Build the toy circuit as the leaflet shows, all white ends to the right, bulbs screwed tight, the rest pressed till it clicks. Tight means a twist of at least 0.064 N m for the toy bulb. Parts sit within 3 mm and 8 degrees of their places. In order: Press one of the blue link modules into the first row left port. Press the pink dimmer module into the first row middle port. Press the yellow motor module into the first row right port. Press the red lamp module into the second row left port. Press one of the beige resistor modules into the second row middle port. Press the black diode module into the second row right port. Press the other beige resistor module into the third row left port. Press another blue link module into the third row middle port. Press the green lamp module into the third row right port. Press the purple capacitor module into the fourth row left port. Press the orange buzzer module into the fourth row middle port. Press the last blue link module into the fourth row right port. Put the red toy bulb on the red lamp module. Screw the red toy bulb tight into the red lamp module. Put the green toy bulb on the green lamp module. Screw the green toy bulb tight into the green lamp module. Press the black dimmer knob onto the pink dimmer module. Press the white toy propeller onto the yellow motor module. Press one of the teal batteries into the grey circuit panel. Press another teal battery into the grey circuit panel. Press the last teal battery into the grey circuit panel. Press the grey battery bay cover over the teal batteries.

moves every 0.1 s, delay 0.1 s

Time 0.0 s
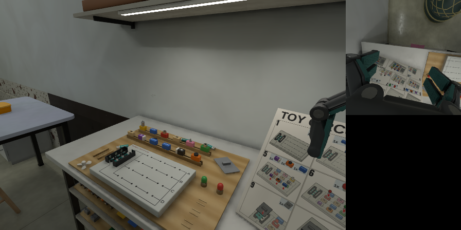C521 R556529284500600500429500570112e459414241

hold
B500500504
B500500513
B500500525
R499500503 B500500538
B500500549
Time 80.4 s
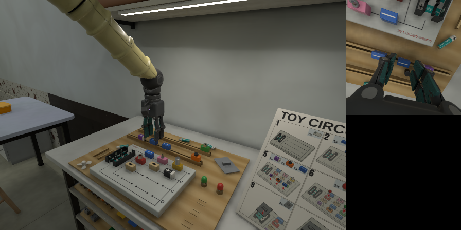C521 R482586419500600499418501557046e426455341

R499509501
R500511501
R500510500
R500508499
R499505500
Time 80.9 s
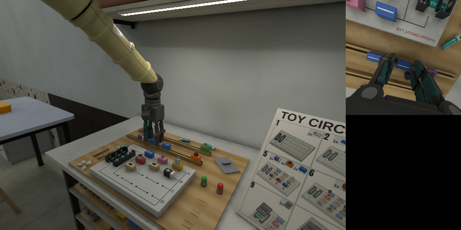C521 R482591419500600499418501557046e427458343

R499502500
hold
R500499500500500500478
hold
hold
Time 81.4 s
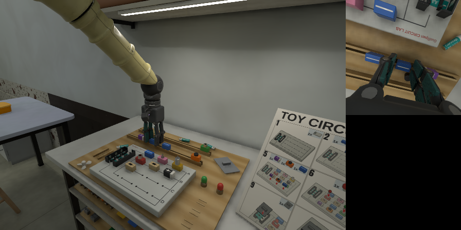C521 R482592420500600499418501557036e428459343

hold
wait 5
R499498499
R499495499
R500490500
R500486498
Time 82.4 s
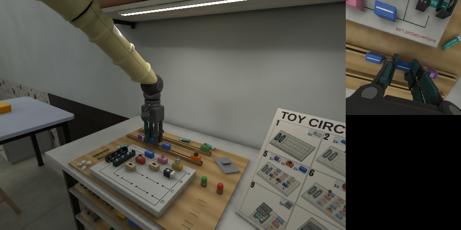C521 R482591419500600499418501557033e427458343

R499483490
R498482480
R498482466
R497483455e494465478
R496485449e495466476
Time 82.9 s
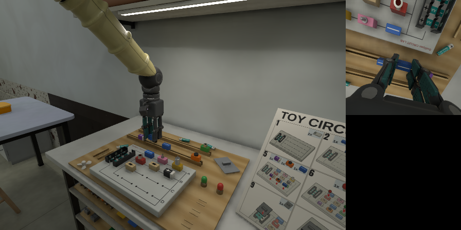C521 R482583411501600499418501557033e426447337

R495488449e497468476
R496492448e500471475
R497495448e502474476
R497501448e505478478
R497506450e507483481
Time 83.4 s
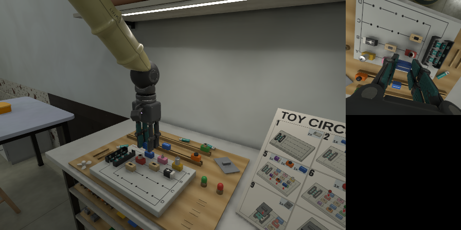C521 R481577382501600500418501557033e426430323

R497513461
R498517475
R499515488
R500510496
R500505499
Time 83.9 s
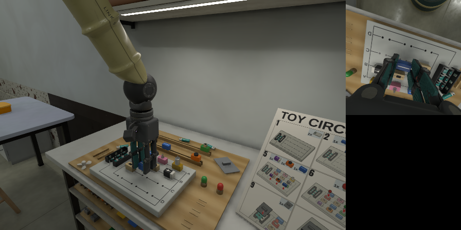C521 R481584364500600499418501557033e432426317

R499502499
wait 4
R500500500
hold
hold
hold
R500501501
R500502501
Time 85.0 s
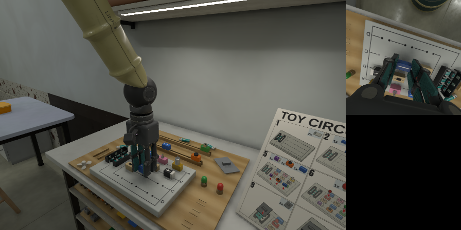C521 R481585364500600499418501557033e432427318

R500504501
R500504500
R500504500
R500503500
R500503500
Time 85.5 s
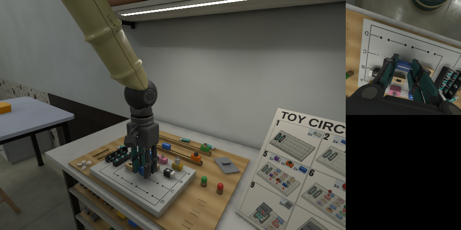C521 R481587364500600499418501557033e433428319

hold
hold
hold
R499503500
R499505500
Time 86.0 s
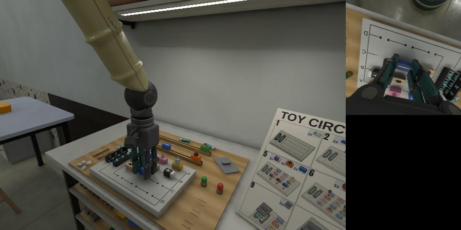C521 R481588364500600499418501557033e434429319

R500507500
R500509500
R500510500
R500509500
hold
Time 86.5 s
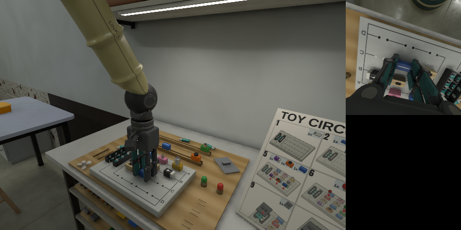C521 R481590364500600499418501557033e435430320

hold
hold
R500504500
R500501500
R499499500
R499498500
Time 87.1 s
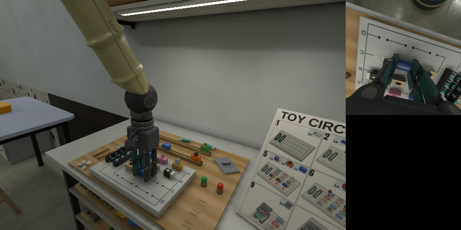C521 R481590364500600499418501557033e434430320

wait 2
R500499500500500500515
R500500500500500500513
hold
R499500500
hold
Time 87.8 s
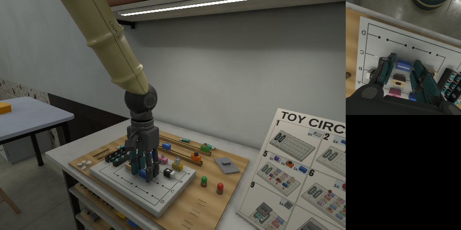C521 R481590364500600499418501557046e435430320

hold
R500497500
R500494500
R500490500
R500486500
R505480504
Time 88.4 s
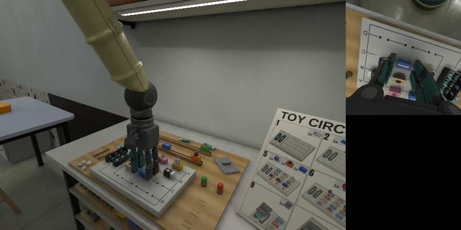C521 R481587364500600499418501557046e434428319

R512476509
R525477517
R536482525
R542489529e515516511
R544494530
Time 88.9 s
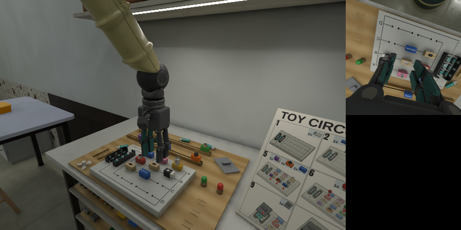C521 R491576372500600499418501557046e434427317

R543497531
R543500530
R543503530
R543506531
R542509531
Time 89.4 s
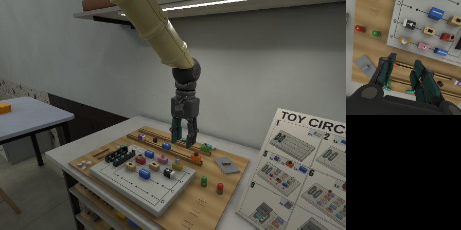C521 R514575390500600498418501557046e447441325

R540511529
R534512524
R524513517
R513510510
R506507505
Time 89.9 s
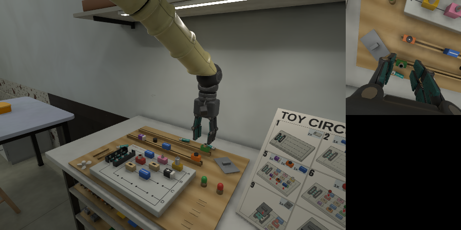C521 R534581404500600498418501557046e460461332

R501504502
hold
R499500500
hold
hold
R499506500500499500500
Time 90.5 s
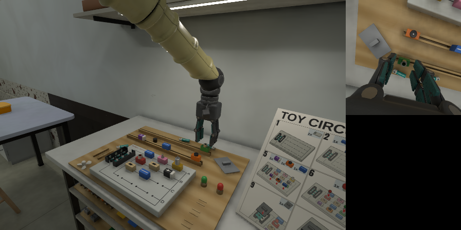C521 R535583406500600499418501557046e461464333

R499512501
R500516501500499500500
R500516500
R499512500
R499506500
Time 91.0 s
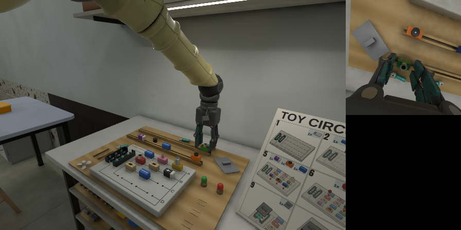C521 R535590406500600498417501556046e463468334

hold
R500500499
R500500500500500500478
hold
hold
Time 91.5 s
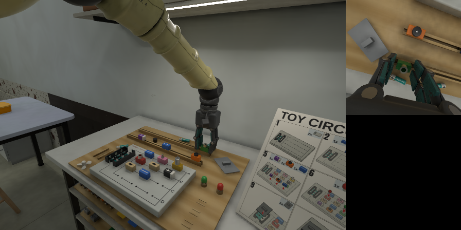C521 R535592406500600499417501556043e463470335

hold
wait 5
R499497499
R499493499e495496501
R499489500
R498486499
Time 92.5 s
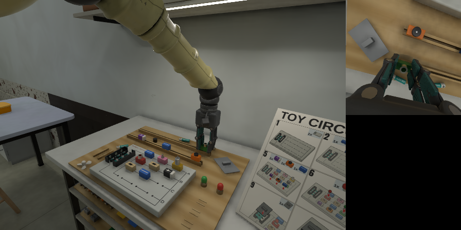C521 R535591406500600499417501555033e462469335

R494483494
R488481487
R479479478
R473477471
R470478466
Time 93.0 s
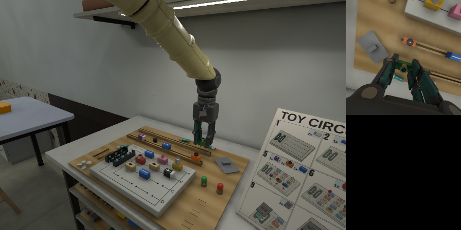C521 R531582400500600499417501555033e458457331

R469480465
R469483465499501500500
R468486465
R468489464
R468492464e479473483
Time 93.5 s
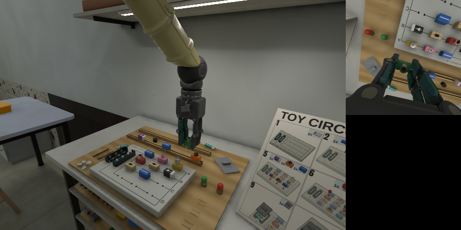C521 R515572381501600500417501556033e447435320

R467497463e481476484
R468503464e485480485
R470514467e492488490
R474524471e499497497
R483527481e505504503
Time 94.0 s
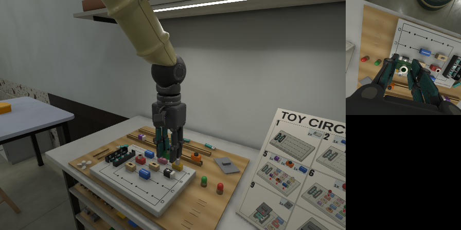C521 R498573361501600499417501556033e439423311

R491525491e509509506
R496519496e508509506
R499512498e506506504
Re503503502
R500501500
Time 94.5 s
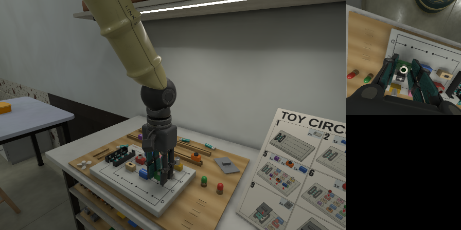C521 R494585355501600499417501556033e442426313

hold
hold
hold
R499499500
hold
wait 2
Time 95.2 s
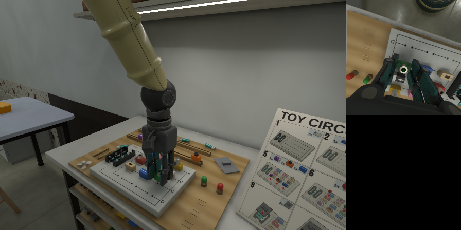C521 R494585355501600499417501556033e442426314

R499501501
R499502501
R499503500
R499504500
R500507500
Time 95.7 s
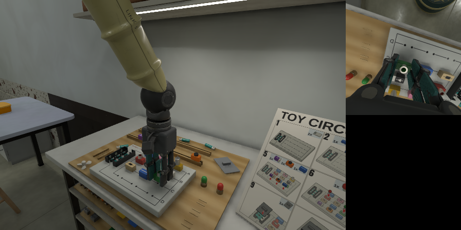C521 R493586355501600499417501556033e442427314

R500508500
R499510500
R499510500
R499509501
R499509501
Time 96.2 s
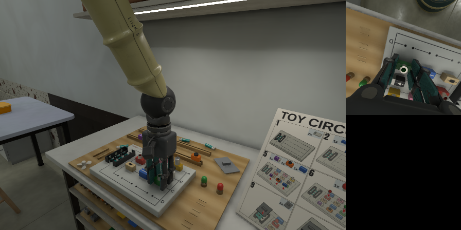C521 R494590355501600499417502556033e444429316

hold
hold
R499504501
R499502501
R498500501
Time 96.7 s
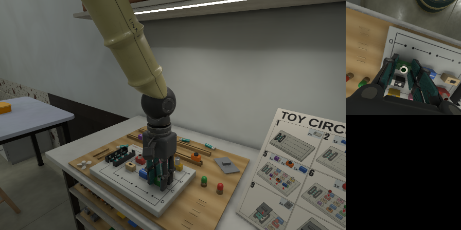C521 R494590355501600498417501556033e444430316

R498499501
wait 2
R499499501501501500514
R499500501501501500513
R499500500
hold
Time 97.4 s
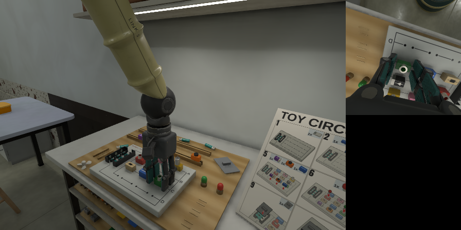C521 R493590356501600499418501557047e444429316

hold
hold
R500497500
R500494500
R499490499
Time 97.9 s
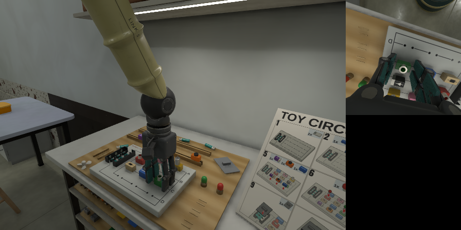C521 R494589355501600499418501557046e444429315

R499485500
R498479505
R496474512
R492475526
R488480539
